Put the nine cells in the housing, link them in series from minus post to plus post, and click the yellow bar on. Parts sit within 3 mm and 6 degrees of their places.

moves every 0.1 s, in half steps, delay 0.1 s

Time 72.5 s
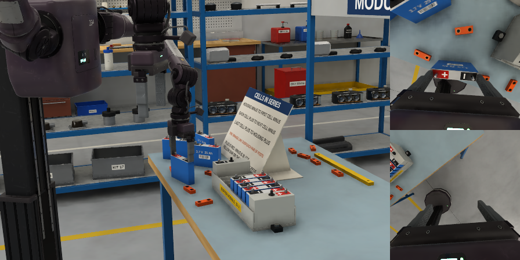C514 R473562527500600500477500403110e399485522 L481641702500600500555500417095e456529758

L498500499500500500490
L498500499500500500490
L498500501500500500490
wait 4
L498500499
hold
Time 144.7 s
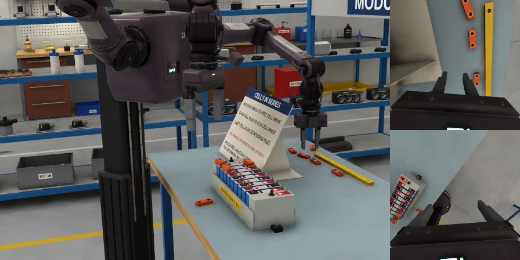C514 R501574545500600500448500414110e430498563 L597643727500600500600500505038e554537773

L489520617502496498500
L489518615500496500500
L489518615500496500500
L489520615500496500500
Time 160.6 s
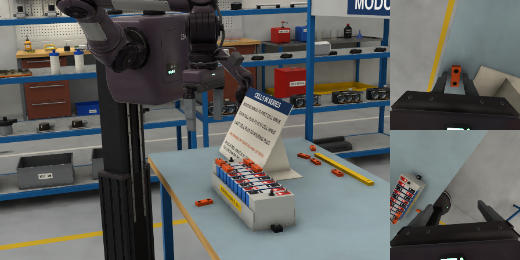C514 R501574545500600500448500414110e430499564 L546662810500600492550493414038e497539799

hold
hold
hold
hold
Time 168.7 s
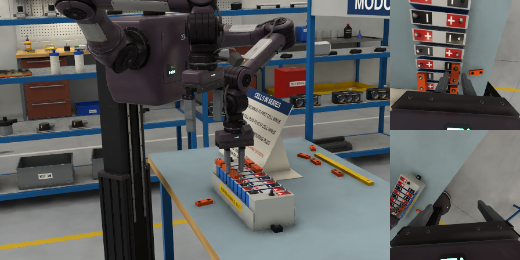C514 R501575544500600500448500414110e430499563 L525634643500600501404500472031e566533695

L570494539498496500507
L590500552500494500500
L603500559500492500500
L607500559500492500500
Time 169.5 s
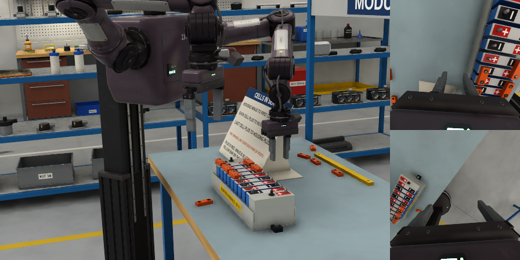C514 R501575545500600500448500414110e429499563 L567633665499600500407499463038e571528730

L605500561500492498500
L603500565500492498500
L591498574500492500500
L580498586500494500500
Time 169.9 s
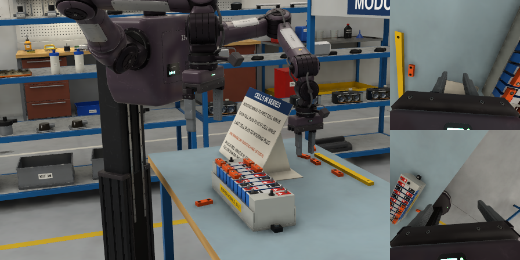C514 R501575545500600500448500414110e430500564 L590633679499600500410499457038e569528742

L563498599500494498500e483516563
L543500610500492498500
L523500617500492500500
L509498618500492500500
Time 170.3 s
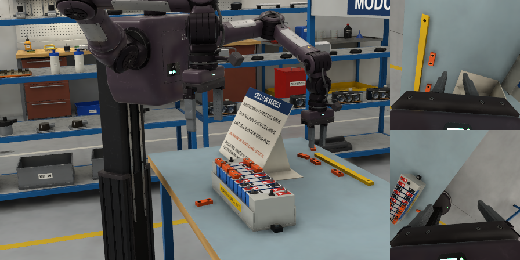C514 R501575545500600500448500414110e429500563 L601633703499600499412499452038e563531758

L501498620502492500500e454524580
L499498620502494498500e449522570
L499500620500494500500
L499500618500492500500
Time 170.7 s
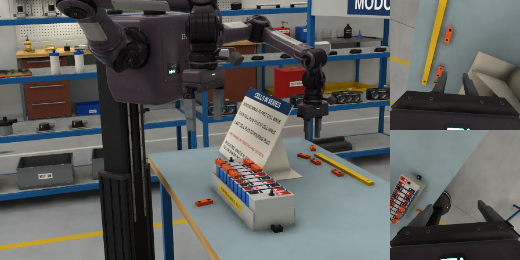C514 R501575545500600500448500414110e430499563 L601633733499600499415499447038e551535776

L499506618500492500500
L497516616502492500500
L499538600
L499564574
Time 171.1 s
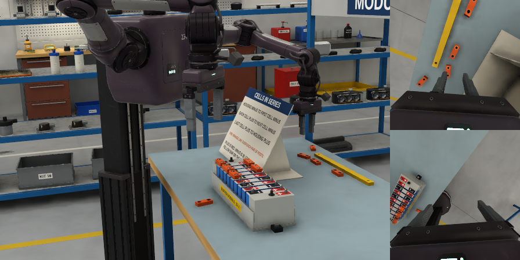C514 R501574545500600500448500414110e430499563 L601640756499600500418499443038e541539785

L498574544500498500500
L499564518
L498542504
L496518500
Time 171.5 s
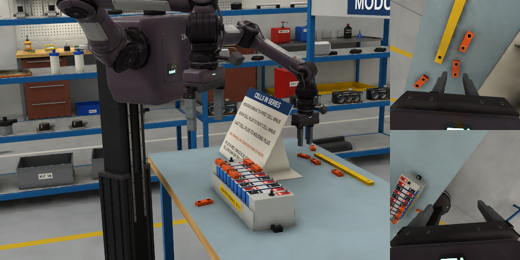C514 R502575545500600500448500414110e430499563 L601653761499600500418499443038e544540782

hold
L496498500500500498500
hold
hold
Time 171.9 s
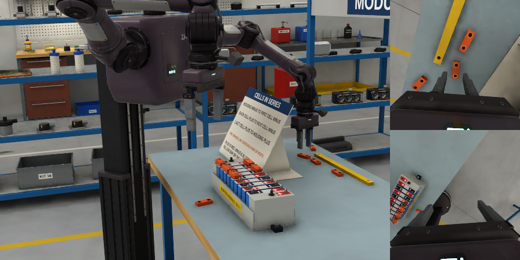C514 R501574545500600500448500414110e430499563 L601653761500600500418499443038e544540782

hold
hold
hold
L496496496
hold
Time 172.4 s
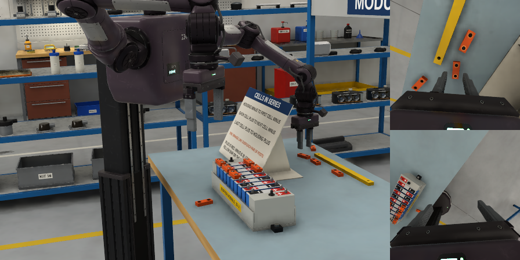C514 R502574545500600500448500414110e430499563 L601653761499600500418499443038e544540782

L496498498
hold
hold
L496514500
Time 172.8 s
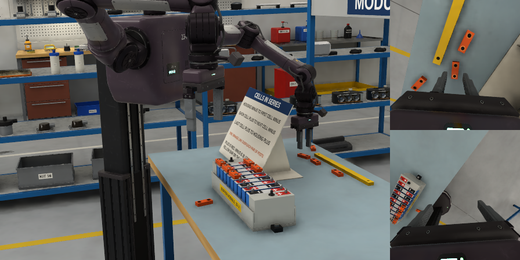C514 R501574545500600500448500414110e430499563 L601653760500600500418499443038e544540782

L494530500e513510487
L496538500e515514483
L498538500502500498500
L496526500
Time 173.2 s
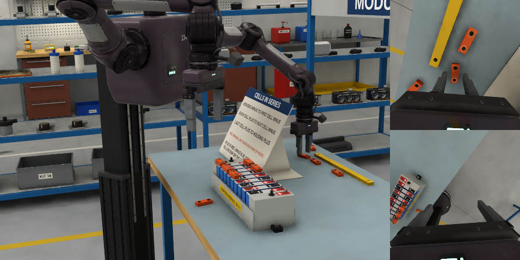C514 R502574545500600500448500414110e430500564 L601662760500600501418500443038e547542779

L496512500
R496500500
hold
L498498500500500500462
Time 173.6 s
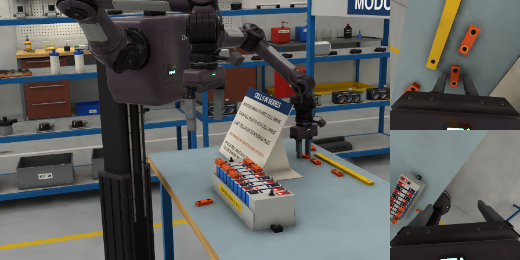C514 R501575545500600500448500414110e430500564 L600663760500600501418500443038e548543779

hold
hold
hold
hold
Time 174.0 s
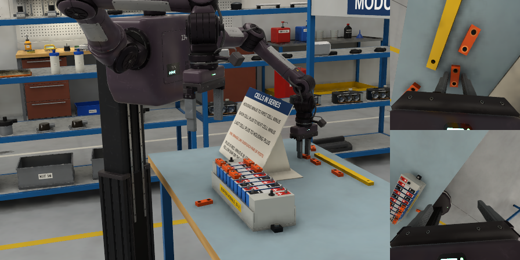C514 R502575545500600500448500414110e430500564 L601663760500600501418500443019e548543779

hold
hold
hold
L498466490
L499438472
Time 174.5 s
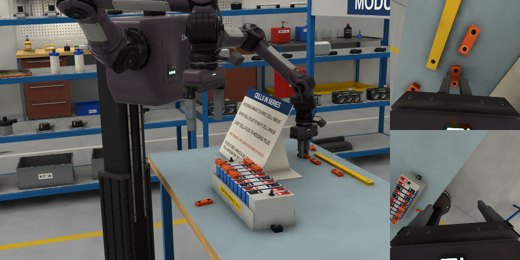C514 R502575545500600500448500414110e430500564 L601660760500600501418500443019e547542780

L499442434500504500500
L497462398500508500500
L499474380500508500500
L500480374500508500500
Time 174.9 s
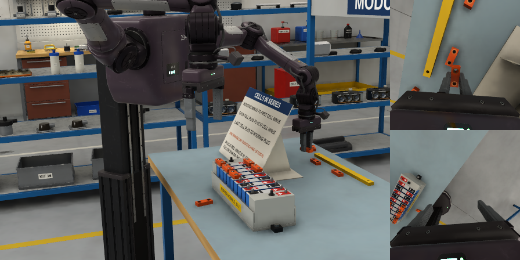C514 R501574545500600500448500414110e430500564 L601651740500600500416501446019e550541777

L500482376500508500500
L498480378500508500500
L494478378498508500500
L489478380498508500500
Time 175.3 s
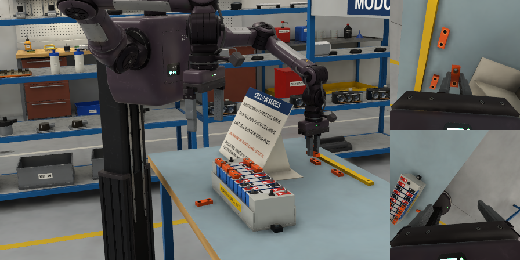C514 R502575545500600500448500414110e430500564 L601647712500600500412500452019e561541763

L477480381500508500500e542496420
L467480381500510500500e538494416
L455478388500510500500
L441480395500508500500
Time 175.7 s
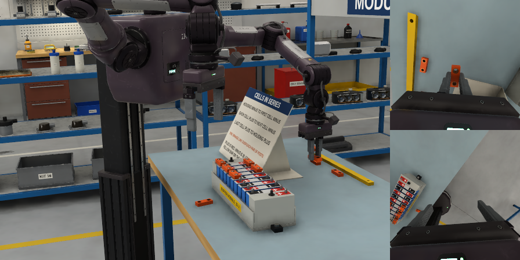C514 R502575545500600500448500414110e430499563 L594642686500600501409500458019e568540747

L427480401500508500500
L418478410500508500500
L410480418498508500500
L408482422498508500500e509498428
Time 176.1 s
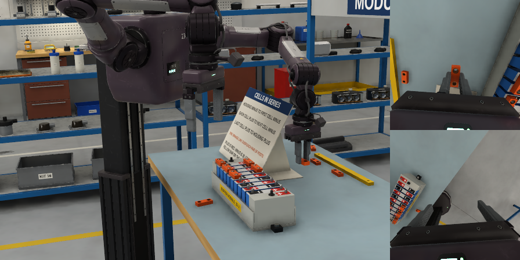C514 R501575545500600500448500414110e429499563 L577638665500600500407500463019e571541733

L406482424500508500500
L406480422500508502500e502488408
L411480426500508502500e496480406
L419484436500508500500e490488414
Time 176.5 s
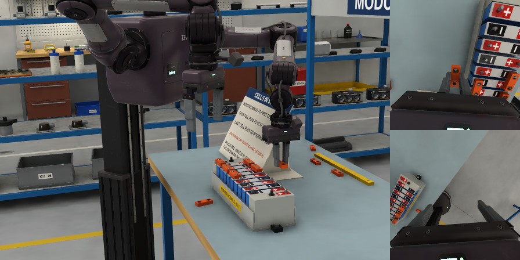C514 R501575545500600500448500414110e430500564 L557634648500600501405500469019e571538714

L438494451498506500500
L459502470
L479504487500502500500
hold
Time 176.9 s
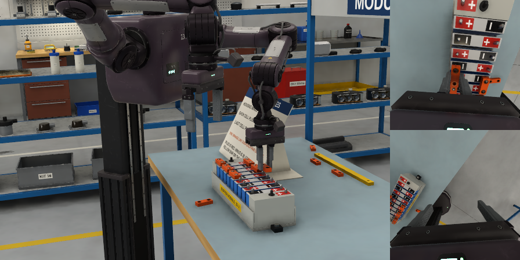C514 R501575545500600500448500414110e430499563 L547634639500600500404500472019e569539704

L500502504
hold
hold
hold
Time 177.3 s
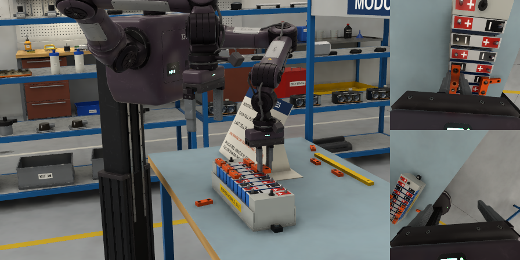C514 R501575545500600500448500414110e430499563 L547635639500600500404500473019e569539704

hold
hold
L500498506
hold
hold
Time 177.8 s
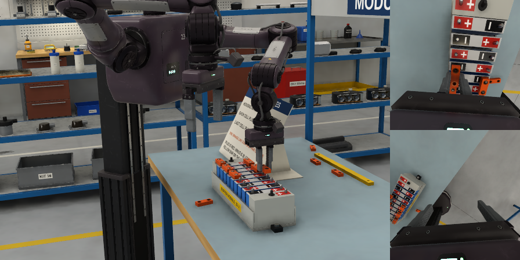C514 R501575545500600500448500414110e430499563 L547635640500600500404500473019e570539704

hold
L500504504
L502508506
L500512506
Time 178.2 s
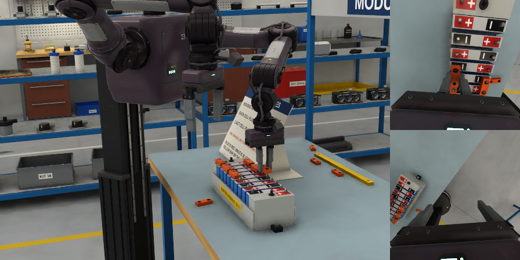C514 R501575545500600500448500414110e430499563 L547636640500600501404500473019e570539704

L500516504
L500518504
L500516504
L500510504
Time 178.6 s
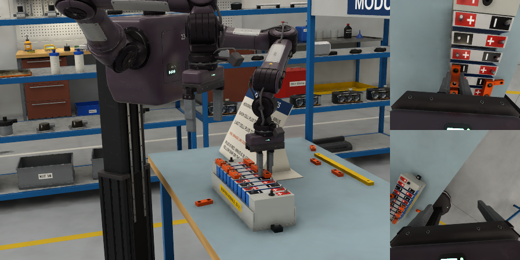C514 R501575545500600500448500414110e430499563 L547639640500600500404500473019e569541704

hold
hold
hold
L500502504500500500512
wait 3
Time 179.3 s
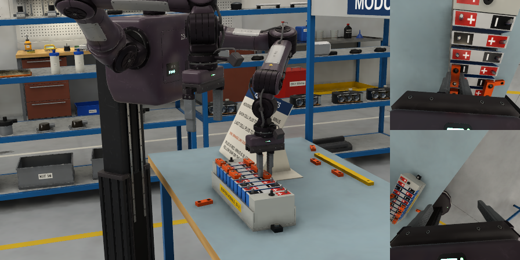C514 R501575545500600500448500414110e430499563 L547639640500600500404500473019e569541704

hold
hold
L496496504
L496476502
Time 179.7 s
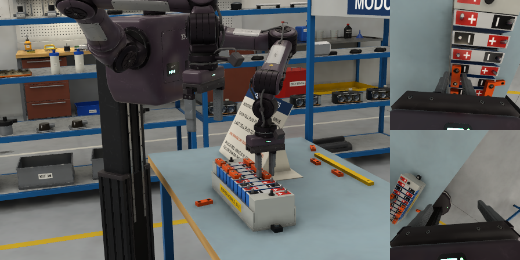C514 R501575545500600500448500414110e430499563 L548640640500600500404500473031e569542704

L502456506498496500500
L525466525498482500500
L550488550500468500507
L571498573500454500500
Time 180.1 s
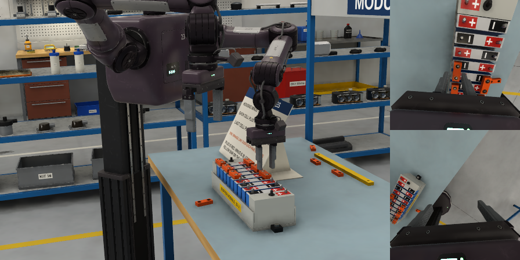C514 R501575544500600500448500414110e430499563 L553633645500600500408500460031e571539712

L586500586500444500500
L590500590500440500500e502496590
L590500588500440500500e494494584
L588498588500440500500
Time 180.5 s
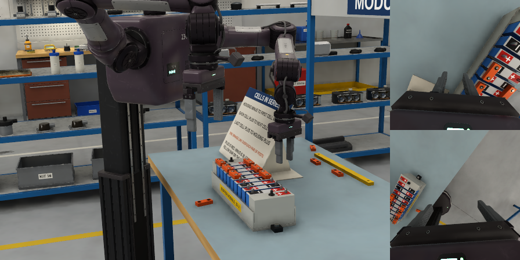C514 R502575545500600500448500414110e430499563 L570634662500600500430500428038e571538733

L588498588500440500500
L588500590500440500500
L586500594500442500500
L577498601502442500500
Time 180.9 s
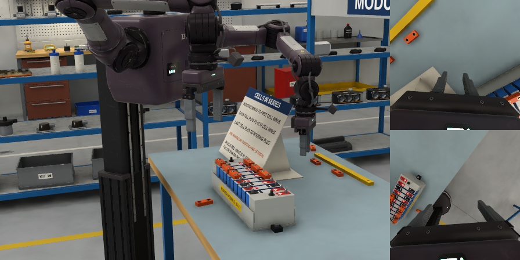C514 R501575545500600500448500414110e430499563 L590634682500600499470499405038e568539749

L567498605502440498500
L553500612500440498500
L541498618500440500500e469498557
L530498623500440500500e467496556
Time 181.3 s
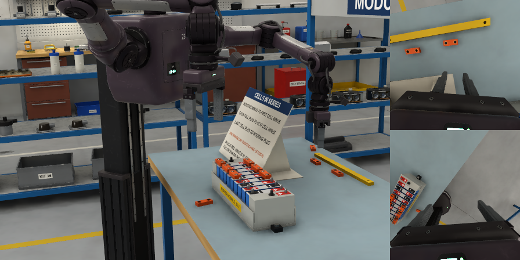C514 R502575545500600500448500414110e430500563 L604634706500600500516500401038e561539763

L520498623500440500500e464502554
L516498625502440500500e462498550
L514500626502442500500
L514498626500442500500
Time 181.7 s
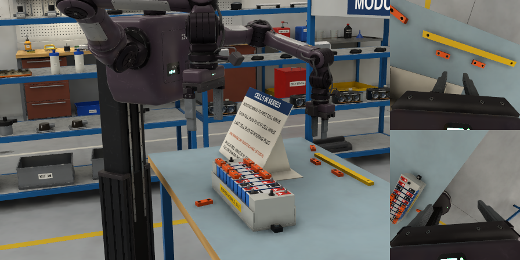C514 R501575545500600500448500414110e430500563 L609634733500600500559500419038e552539775

L514498626500440500500
L514498626502440498500
L514500624502440500500
L514508622500440500500
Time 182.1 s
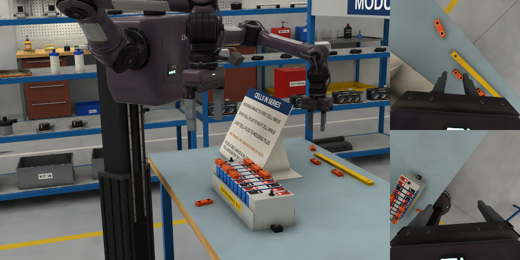C514 R501574545500600500448500414110e430500564 L613634765500600500591500459038e546540781

L513520616500444500500
L510546596502460500500
L507572568502478498500
L504572536502490498500
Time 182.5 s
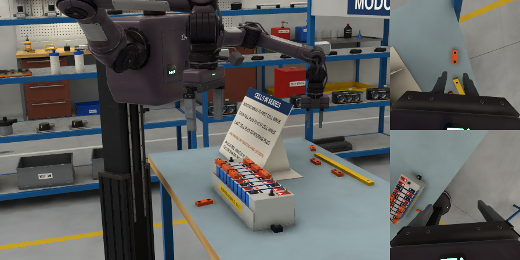C514 R502574545500600500448500414110e430500563 L616642785499600500599501488038e549543778

L499558512
L496532502
L496510500
hold
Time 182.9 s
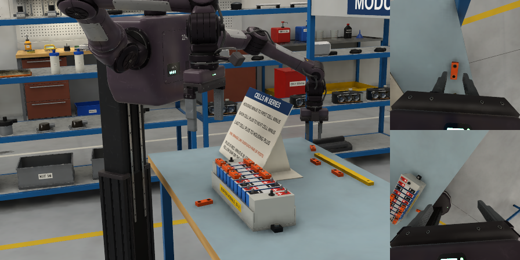C514 R502575545500600500448500414110e430500563 L616653788500600500600500491038e551546775

hold
hold
hold
hold
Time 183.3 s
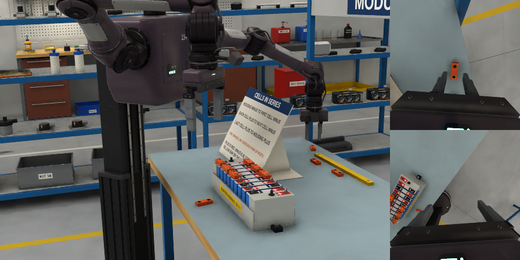C514 R502574545500600500448500414110e430500564 L616653788500600500600500491038e551546775

hold
L496496496
L496496494
L496496496
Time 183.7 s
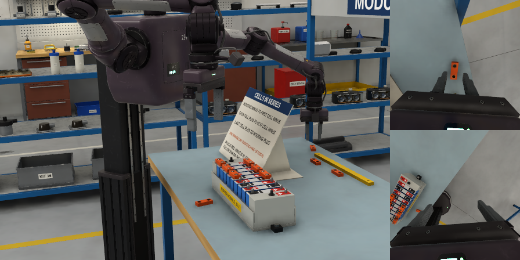C514 R502574545500600500448500414110e430500563 L616653787500600500600500491038e551546775

hold
hold
L496514498
L494530498
L494540498500502500500
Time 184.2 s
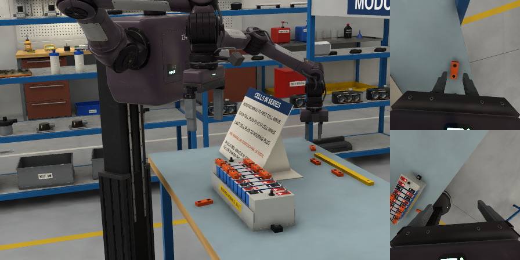C514 R502574545500600500448500414110e430500563 L616655787500600500600500491038e552547774

L496540498
L496528498
L496510498
L496500498
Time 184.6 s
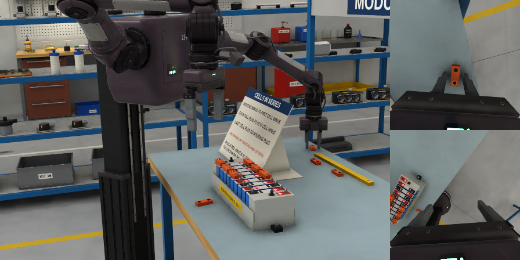C514 R502575545500600500448500414110e430500563 L616663787500600500600500490038e554551771

hold
hold
L498498500500500500462
hold
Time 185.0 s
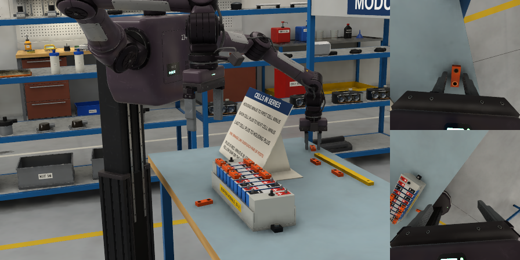C514 R501574545500600500448500414110e430500563 L615663787500600500600500490038e554551771

hold
hold
hold
hold
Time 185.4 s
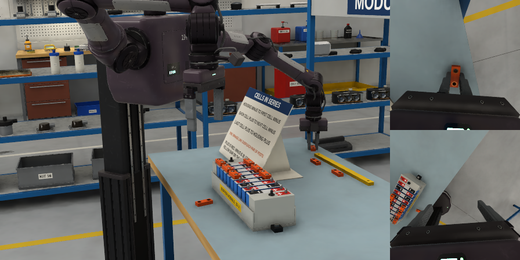C514 R502574545500600500448500414110e430500563 L615663787500600500600500490019e554551771

hold
hold
L498462496e496478510
L498424492e483454525
L493400478
